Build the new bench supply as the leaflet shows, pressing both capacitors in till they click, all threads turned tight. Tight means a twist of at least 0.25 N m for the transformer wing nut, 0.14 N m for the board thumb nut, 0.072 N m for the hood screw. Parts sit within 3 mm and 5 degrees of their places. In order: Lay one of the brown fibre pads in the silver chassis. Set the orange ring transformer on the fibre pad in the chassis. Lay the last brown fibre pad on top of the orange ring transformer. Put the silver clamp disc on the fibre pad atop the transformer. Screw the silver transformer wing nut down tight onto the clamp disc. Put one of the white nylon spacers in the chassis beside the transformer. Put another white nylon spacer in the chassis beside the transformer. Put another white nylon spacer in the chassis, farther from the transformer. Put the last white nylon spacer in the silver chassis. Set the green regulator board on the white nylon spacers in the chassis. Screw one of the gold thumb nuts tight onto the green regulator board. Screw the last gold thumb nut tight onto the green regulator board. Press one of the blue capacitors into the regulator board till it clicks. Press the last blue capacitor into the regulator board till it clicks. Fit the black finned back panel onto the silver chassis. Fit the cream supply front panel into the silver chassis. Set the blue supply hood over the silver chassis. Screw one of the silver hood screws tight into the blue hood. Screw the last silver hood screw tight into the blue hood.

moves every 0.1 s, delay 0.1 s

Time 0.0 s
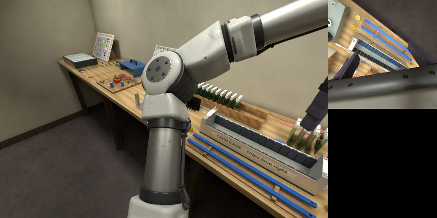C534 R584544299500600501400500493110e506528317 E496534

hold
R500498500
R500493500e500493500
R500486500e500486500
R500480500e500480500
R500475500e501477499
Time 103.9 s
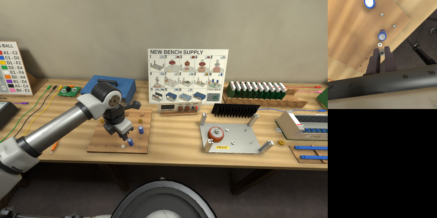C548 R465627326499600500576501435012e412572250 E500548

R557487508500502500500e509493553
R558490509500502499500e513492555
R558492509500502499500
R559494509500502499500
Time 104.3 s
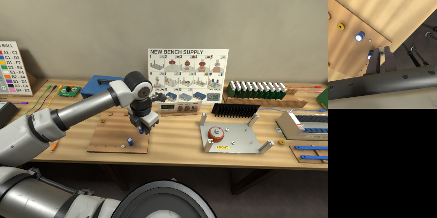C548 R488622330499600500574501433012e416568270 E500548

R559496509500502500500
R559498509500502500500
R559499509500502500500
R559500509500502499500
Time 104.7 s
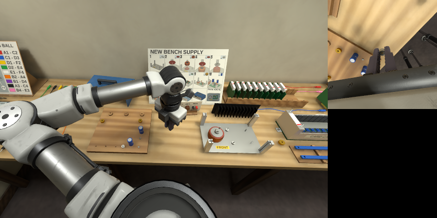C548 R512620333499600500572501431012e427563294 E500548

R558501509500502499500e544499549
R558503508500502499500e546501545
R559504509e550501542
R559504509501502500500e552500538
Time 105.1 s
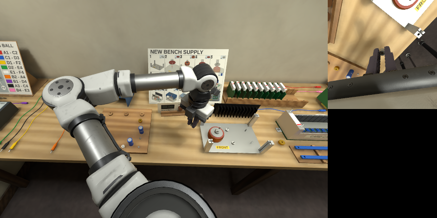C548 R535621336499600500570500429012e444562315 E500548

R558505509501502500500
R558506508500502499500
R558507509500502499500
R558509509
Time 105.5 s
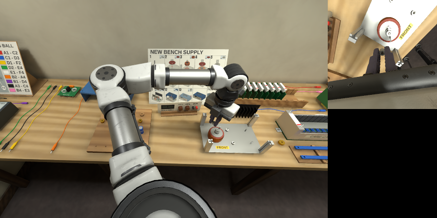C548 R559623340499600500569500427012e466562329 E500548

R558510509501502500500
R557512509
R557514509500502499500
R556517509500502499500
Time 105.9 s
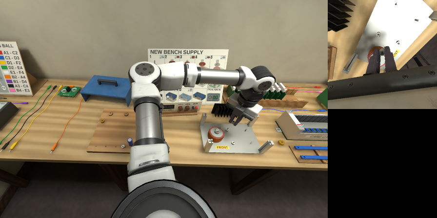C548 R582628343499600500567501426012e489564336 E500548

R552521508501502499500
R541525506501502500500
R527527505500502500500
R513521503
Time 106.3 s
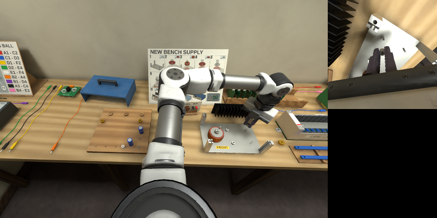C548 R603638346499600500565501424012e513571337 E500548

R504513502
R500506500
hold
hold
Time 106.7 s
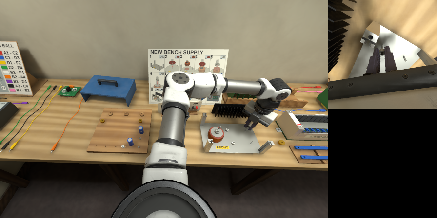C548 R604641346499600500564501423012e514573337 E500548

hold
R500501500
R500504501501500500500
R500508501
R500509500
R500511499
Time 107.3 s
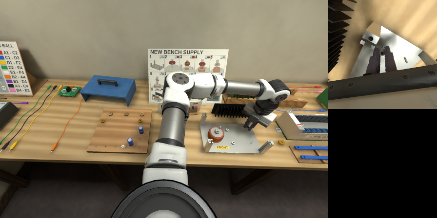C548 R604643346499600501564501423012e514573337 E500548

R500512500
R500511500
R500509500
hold
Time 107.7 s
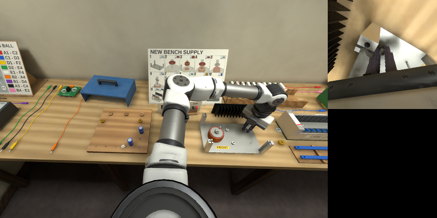C548 R604647346499600501564501423012e514576337 E500548

hold
hold
R500500501500500500510
R500500501500500500508
hold
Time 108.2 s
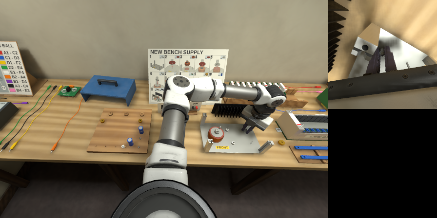C548 R604649346499600501564501423012e514576337 E500548

hold
hold
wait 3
R500492500
R498483499
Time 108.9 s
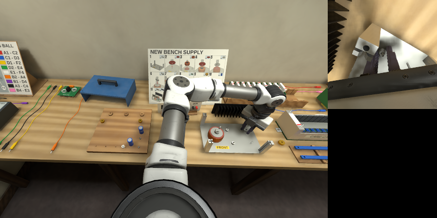C548 R604649346499600501564501423020e514576337 E500548

R491471498500503499500e487488501
R481465497500505500500e477484501
R466465495500506500500e465483501
R455471493500506500503
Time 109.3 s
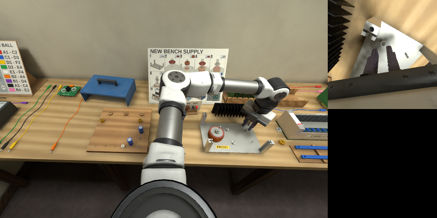C548 R599636346500600501561501421020e506569337 E500548

R447479492499507500500
R444484492499507500500
R443487492499506501500
R443490491500506501500
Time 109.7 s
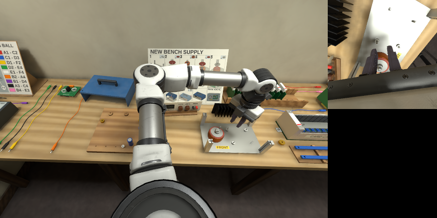C548 R580629343500600501554501416023e489566336 E500548

R443492491500506501500
R442494491500506500500
R442495491499506500500
R442496491499506500500
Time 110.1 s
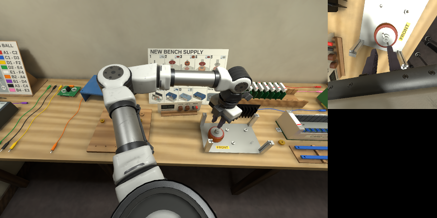C548 R557625340500600501547501412023e467563329 E500548

R442497491499507501500e448503467
R442498491500507501500e450505463
R442499491500506501500
R442500491500506500500
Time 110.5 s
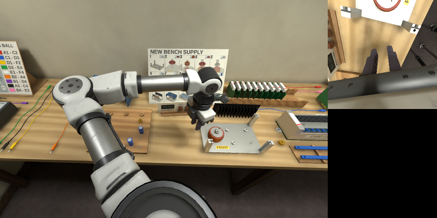C548 R534624336500600501539501408023e445564316 E500548

R442501491499506500500
R442502492499506500500
R442503492500506501500
R442504491500506501500
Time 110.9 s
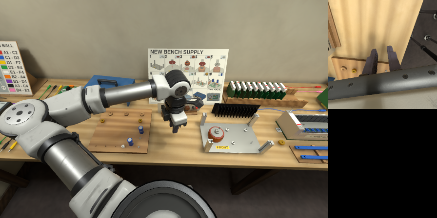C548 R510624333500600500531500405023e427566295 E500548

R443505491500506501500
R443507491500506500500
R443509492500507500500
R443511492499506501500
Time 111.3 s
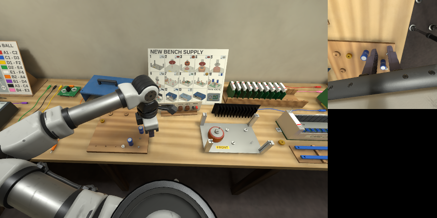C548 R487626329500600500522500403023e416569272 E500548

R445515492499506501500e492512452
R448519492500506501500e495514455
R460523494500507500500e497515467
R474525496500506500500
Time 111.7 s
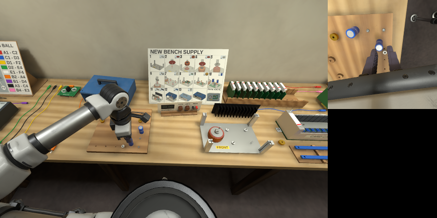C548 R465632326500600500514500401023e412574252 E500548

R488520499500504501500
R496512499
R500504500
hold
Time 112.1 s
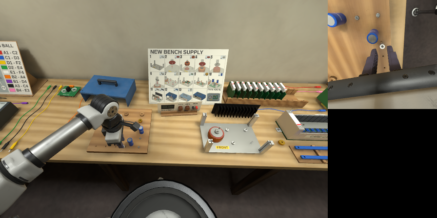C548 R458640325500600500508500400023e412578246 E500548

hold
hold
R500506500
R500512500
R500515501
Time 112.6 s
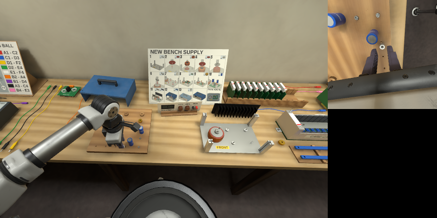C548 R458641325499600500508500400023e412579247 E500548

R500514501
R500512500
R500509500
R499505500
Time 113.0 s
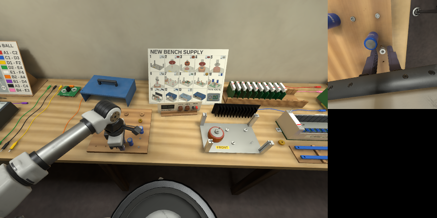C548 R458646325499600500508500400023e412581247 E500548

hold
hold
R500500500500500500477
hold
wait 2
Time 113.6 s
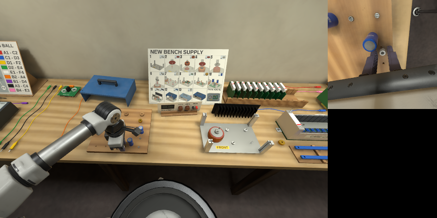C548 R458648325499600500508500400023e413582247 E500548

hold
hold
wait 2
R500495500
R501488500
